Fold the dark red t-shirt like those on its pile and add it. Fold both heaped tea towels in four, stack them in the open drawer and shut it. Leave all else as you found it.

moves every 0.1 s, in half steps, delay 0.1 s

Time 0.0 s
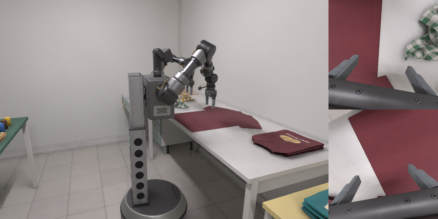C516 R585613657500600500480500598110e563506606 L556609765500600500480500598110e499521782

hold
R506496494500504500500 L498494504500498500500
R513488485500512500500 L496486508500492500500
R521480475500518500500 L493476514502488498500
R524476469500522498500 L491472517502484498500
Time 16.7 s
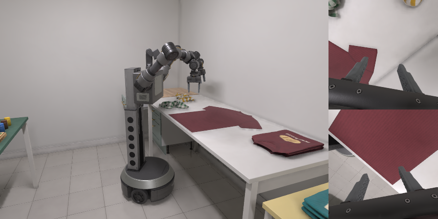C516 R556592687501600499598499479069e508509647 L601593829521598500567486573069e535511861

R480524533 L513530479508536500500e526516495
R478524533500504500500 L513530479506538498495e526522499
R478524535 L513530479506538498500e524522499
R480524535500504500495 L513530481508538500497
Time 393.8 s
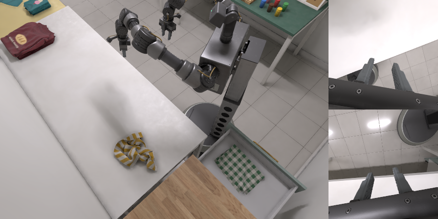C561 R484778544489599499573507432045e534688587 L414780511489599499488499599042e457705461

B566500498
B568500498
B568500498
B565500498
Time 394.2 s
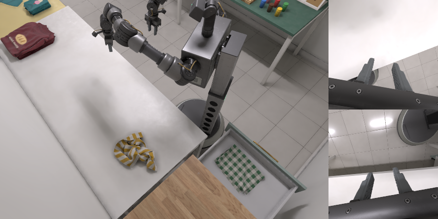C561 R462778555489599499573507432045e516688597 L392781522489599499489500599042e439705470

B562500498
B556500499
B548500499
B538500499
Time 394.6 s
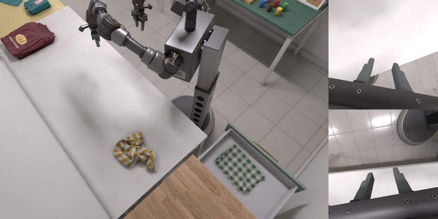C561 R438778568490599499572507431045e489688610 L367781535489599499489500599042e411705485

B528500499
B516500500
hold
hold
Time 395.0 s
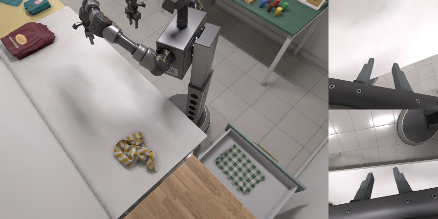C561 R431778572490599499572507431045e482688614 L360781539489599499489500599042e404705488

hold
hold
hold
hold
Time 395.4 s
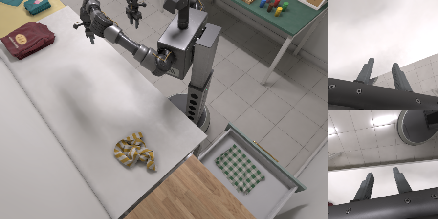C561 R432778572489599499572507431045e482688614 L361780539489599499489500599042e404705488

B500500503
B500500510
B500500520
B500500530
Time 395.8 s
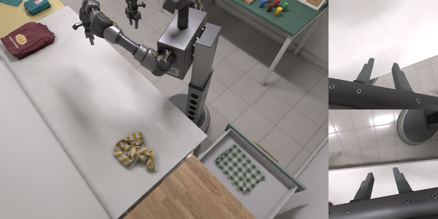C561 R430778569489599499574507433045e479688613 L361780535489599499487500599042e405705485

R497500497 L497500495 B500500538
B500500546
B500500553
R501500496 L501500498 B500500561
